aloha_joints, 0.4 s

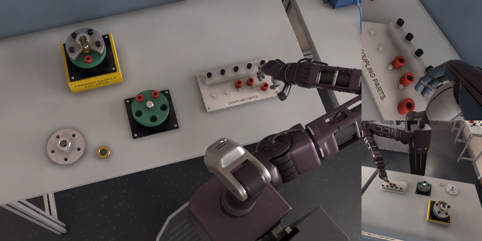R joints 47 113 -85 127 51 -19 41, 301 -408 908, 0 1 -100, 100 3 0, 31, tips 12 18 104, 20 61 106, 6 61 105, -8 34 56, -18 32 50. Torso joints 672. Base. Camera -19 200 2195, 28 -23 -93, -62 -78 0
[0.822, 1.972, -1.488, 2.214, 0.894, -0.327, 0.718, 0.38, 0.012, 0.018, 0.104, 0.020, 0.061, 0.106, 0.006, 0.061, 0.105, -0.008, 0.034, 0.056, -0.018, 0.032, 0.050, 0.672, 0.000, 0.000, 0.000]

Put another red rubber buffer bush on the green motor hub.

[0.827, 1.965, -1.492, 2.212, 0.884, -0.334, 0.725, 0.38, 0.013, 0.017, 0.104, 0.020, 0.062, 0.106, 0.006, 0.061, 0.105, -0.008, 0.034, 0.056, -0.018, 0.032, 0.050, 0.673, 0.000, 0.000, 0.000]
